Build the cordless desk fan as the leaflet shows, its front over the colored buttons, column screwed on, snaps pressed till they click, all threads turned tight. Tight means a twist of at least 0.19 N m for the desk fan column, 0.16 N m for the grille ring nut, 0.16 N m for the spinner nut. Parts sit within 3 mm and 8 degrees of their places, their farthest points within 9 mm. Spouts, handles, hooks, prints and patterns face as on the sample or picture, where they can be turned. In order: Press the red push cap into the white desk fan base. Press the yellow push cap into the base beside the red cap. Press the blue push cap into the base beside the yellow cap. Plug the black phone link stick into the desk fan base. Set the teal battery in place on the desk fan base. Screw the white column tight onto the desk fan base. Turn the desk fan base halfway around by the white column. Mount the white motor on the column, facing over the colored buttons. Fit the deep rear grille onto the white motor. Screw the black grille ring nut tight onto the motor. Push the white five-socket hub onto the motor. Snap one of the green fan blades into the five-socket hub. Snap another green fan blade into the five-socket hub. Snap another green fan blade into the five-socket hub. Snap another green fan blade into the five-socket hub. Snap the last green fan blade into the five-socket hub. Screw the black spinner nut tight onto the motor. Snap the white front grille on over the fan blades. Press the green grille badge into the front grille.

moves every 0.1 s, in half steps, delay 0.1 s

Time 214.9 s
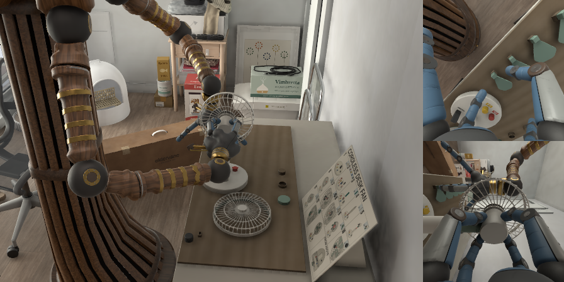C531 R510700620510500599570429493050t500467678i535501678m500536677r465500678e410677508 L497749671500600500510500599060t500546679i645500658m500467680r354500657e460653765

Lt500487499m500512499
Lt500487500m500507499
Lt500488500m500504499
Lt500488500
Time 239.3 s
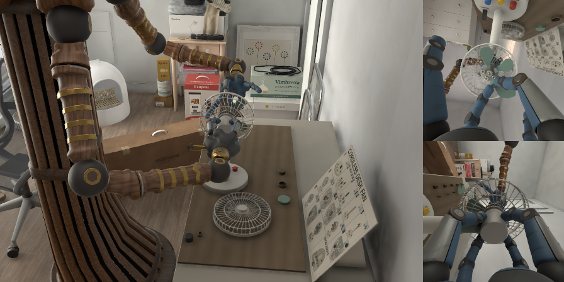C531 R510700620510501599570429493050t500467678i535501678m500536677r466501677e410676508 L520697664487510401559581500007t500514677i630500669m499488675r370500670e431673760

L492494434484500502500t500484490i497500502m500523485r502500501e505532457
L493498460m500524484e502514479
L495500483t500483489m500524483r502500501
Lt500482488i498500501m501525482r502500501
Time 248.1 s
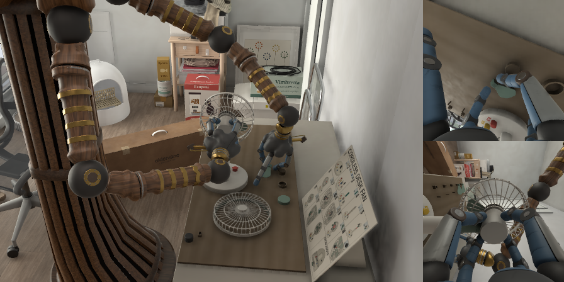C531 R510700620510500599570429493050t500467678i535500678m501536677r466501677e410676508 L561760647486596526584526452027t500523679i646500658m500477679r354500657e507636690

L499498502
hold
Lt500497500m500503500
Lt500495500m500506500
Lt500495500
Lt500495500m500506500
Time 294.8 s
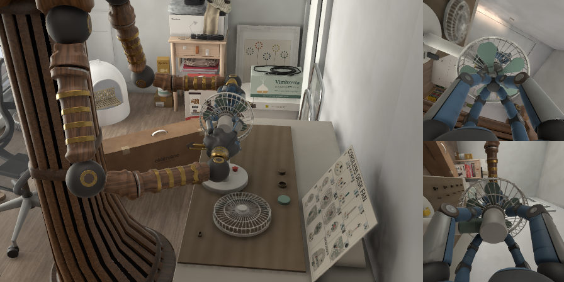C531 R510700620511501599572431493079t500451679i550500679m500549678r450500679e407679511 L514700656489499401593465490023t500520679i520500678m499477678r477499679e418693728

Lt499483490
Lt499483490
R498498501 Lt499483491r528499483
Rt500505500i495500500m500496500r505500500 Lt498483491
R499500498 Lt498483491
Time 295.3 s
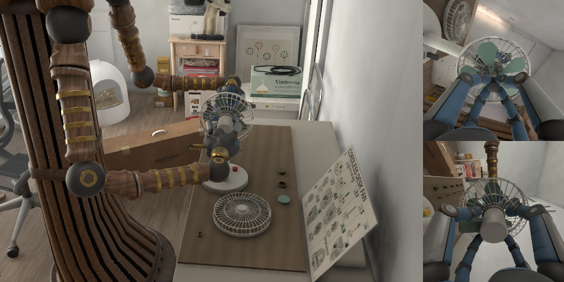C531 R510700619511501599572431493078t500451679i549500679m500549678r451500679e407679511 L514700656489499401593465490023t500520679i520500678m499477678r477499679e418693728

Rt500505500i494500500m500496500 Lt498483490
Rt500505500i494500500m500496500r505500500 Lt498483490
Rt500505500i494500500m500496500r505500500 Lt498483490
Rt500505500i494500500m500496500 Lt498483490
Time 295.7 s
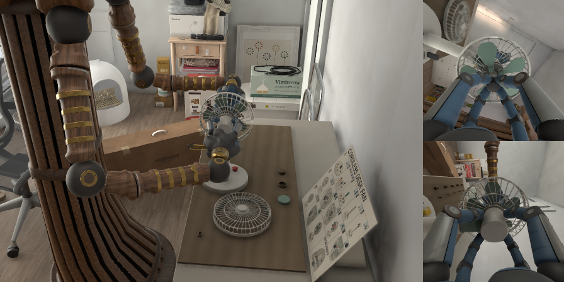C531 R510700619511501599572431493064t500459679i541500679m500543678r458500679e407679511 L514700656489499401593465490023t500520679i520500678m499477679r477499679e418693728

Rt500505500i494500499m500496500r505500500 Lt498483490
Rt500505500i494500499m500496500r505500500 Lt498483490
Rt500505500i499500500m500496500 Lt498483491
R498500501498500501500t500505500m500496500r505500500 Lt498483491
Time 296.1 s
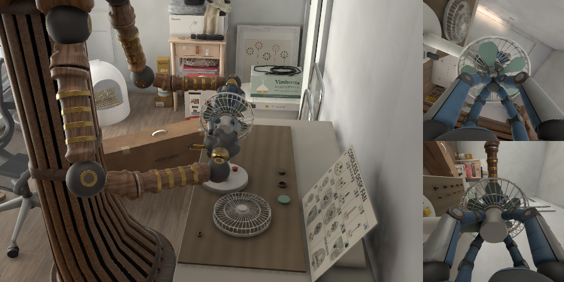C531 R510700619511501599572431493056t500464679i537500679m500539678r462500679e407679511 L514700656489499401593465490023t500520679i520500678m499477679r477499679e418693728

Rt500499500m500496500r500499500 Lt498483491
R498498501t500505498i492500497m500494498r507499498 Lt498483491i477501487
Rt500519491i473500487m500475488r525499488 Lt498483491
Rt500531483i457500475m500460476r541500475 Lt498483491
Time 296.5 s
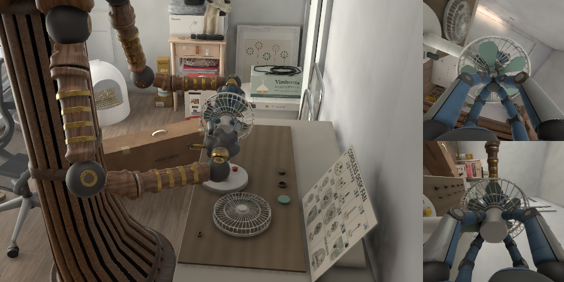C531 R510700619511502599573431494052t500465679i536500678m500537678r464500679e407679511 L514700656489499401593465490023t500520679i520500679m499477678r477499679e418693728

Rt500534480i453500470m500455471r546500470 Lt498483490
Ri454499470r545499471 L498498499t498483490
L500498492500502500500t498483490
Ri455499471 L500498485502504499500t498483491
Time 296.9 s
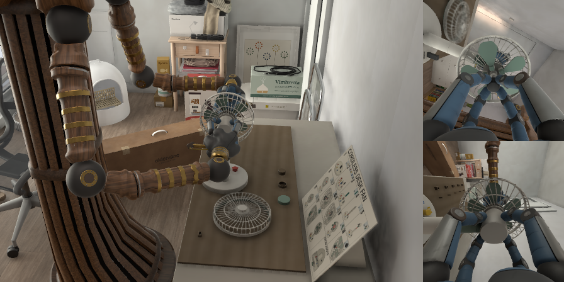C531 R510700619511502599572431494050t500467678i535501678m500536677r465501678e408679511 L515700655488499401593465489023t500520679i520500679m499477678r477499679e419693728

L499498482t498483491m499528483
L498498484t498483491
L496498487t498483491
L498498492t498483491
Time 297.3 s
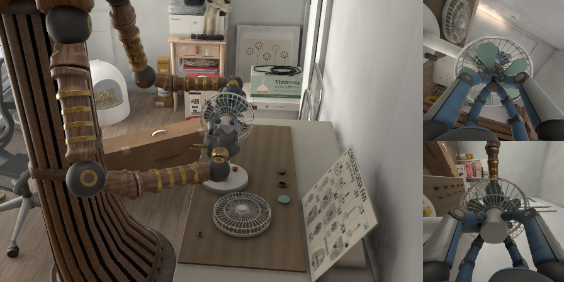C531 R510700619511502599572431494050t500467678i535501678m500536677r465501678e407679511 L515700652487500401593465488023t500520679i520500679m500477678r477499679e420693727

Lt498483491
L498500499t498483491
Lt498483491
Lt498483491
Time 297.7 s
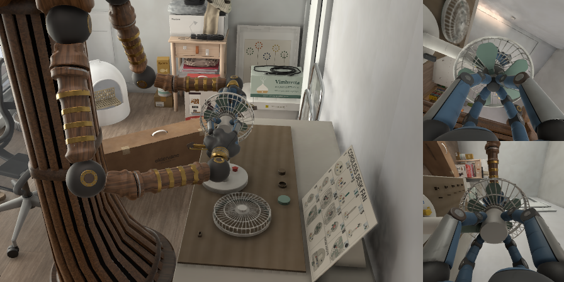C531 R510700619511502599572431494050t500467678i535501678m500536677r465501678e407679511 L515700651487500401593465488023t500520679i520500679m500477678r477499679e420693727

L498498499t498483491
L496498495t498483491
L496498495499500488500t498483491i477500487
L497498497496500464500t498483490
L497498497491500438500t498483490m499527484
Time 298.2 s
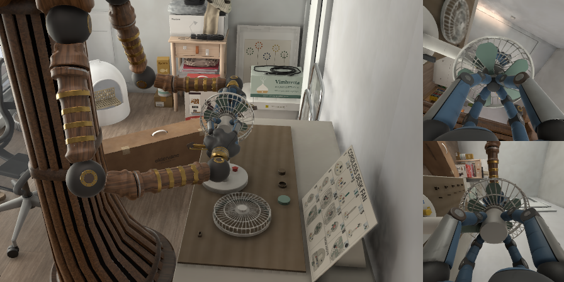C531 R510700619511502599572431494050t500467678i535501678m500536677r465501678e407679511 L515700651487500401588454489023t500520679i520500679m499477678r477500679e420693726

L497498497489500418500t498480489i474500484m499530481r532499480
L497498497488500406500t498478487i471500481m499533478r535499477e502504485
L497498497487500402500t498476485i468500478m499536475r538499474
L496498499487500402500t498476485m499536476
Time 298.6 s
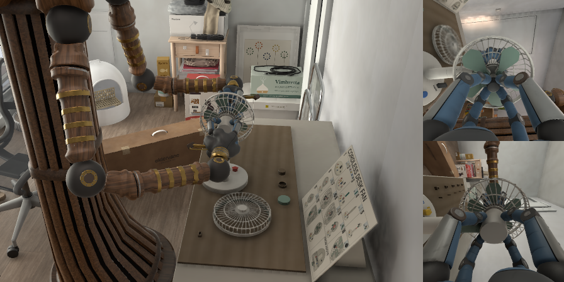C531 R510700619511502599572431494050t500467678i535501678m500536677r465501678e407679511 L515700650487500401540408495023t500520679i520500678m499478678r478500679e420694721

L496498499487500402500t498476485
L495498497487500404500t498476485r536499475
L497498497488500406500t498476485
L496498499488500406500t498476485
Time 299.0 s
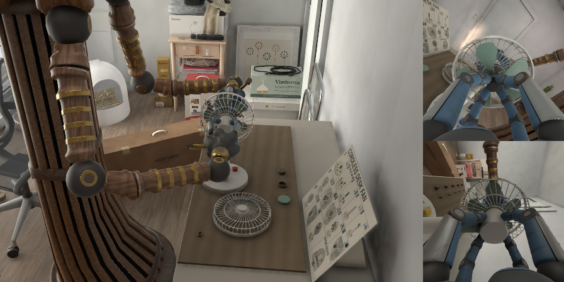C531 R510700619511502599572431494050t500467678i535501678m500536677r465501678e408679511 L514699650487500401477403503023t500520679i520500678m499478678r478500679e419696716

Ri455498471m502456472r544499472 L496498499488500406500t498476485
L495498497489500408500t498476485e500502494
L495498497489500408500t498476485i469501479
L496500501486500406500t498476485
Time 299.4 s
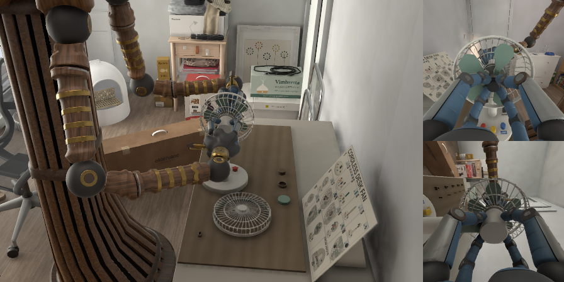C531 R510700619511502599573431494050t500467678i535500678m500536677r465501678e407679511 L514699650487500401420441510023t500520679i520500678m499478678r478500679e419697713

L497500503486500406500t498476485e504498501
L497500503488500406500t498476485
L497500503488500406500t498476485
L497498503488500406500t498476485e504500505
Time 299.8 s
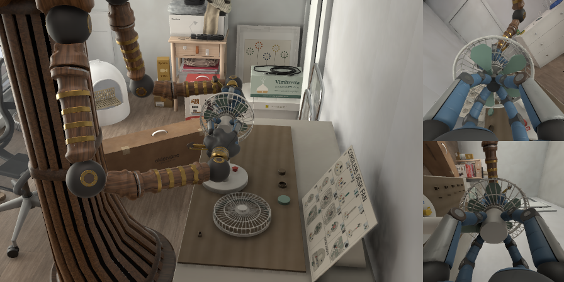C531 R510700619511502599573432494050t500467678i535500678m500536677r466501678e408679511 L514700651487500401401509513023t500520679i520500678m499478678r478500679e419697711

L497498503488500406500t498476485
L497500503488500406500t498476485
L497500503488500408500t498476485
L499500502488500408500t498476485e505498509
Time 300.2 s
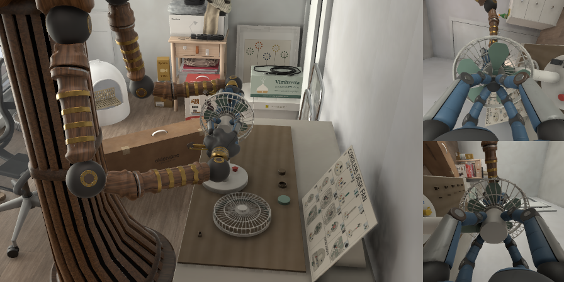C531 R510700619511502599573431494050t500467678i535500678m500536677r466501678e408679511 L514700651487500401438578508023t500520679i520500678m499478678r478500679e419697709

L499500502488500406500t498476485
L499500502488500406500t498476485
L499500502488500406500t498476485e504498507
L499500502488500406500t498476485
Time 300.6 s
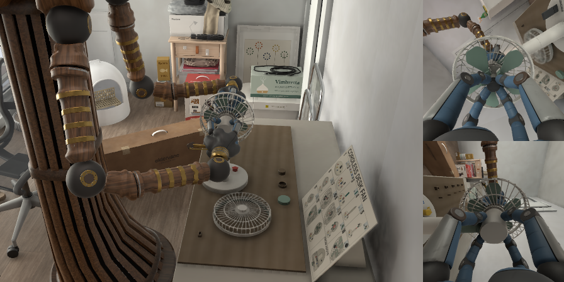C531 R510700619511502599573431494050t500467678i535500678m500536677r466501678e408679511 L514700651487500401504600499023t500520679i520500678m499478678r478500679e419697709

Rm501456472r543498472 L499498502488500406500t498476485r536498475
L499498502489500408500t498476485e504498507
L499498502489500408500t498476485r537498475
L499500502488500406500t498476485
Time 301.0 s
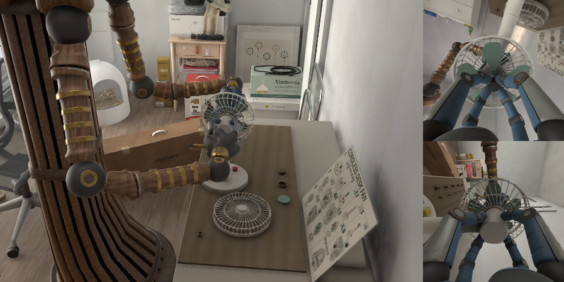C531 R510700619511502599573431494050t500466678i535500678m500536677r465501678e407679511 L514700651487500401561579492023t500520679i520500678m499478678r478500679e420697709

L499498502486500406500t498476485e504498507
L499498502486500406500t498476485r536498475
L499498504491498424500t498476485r537498475
L498498507495498462500t498476485
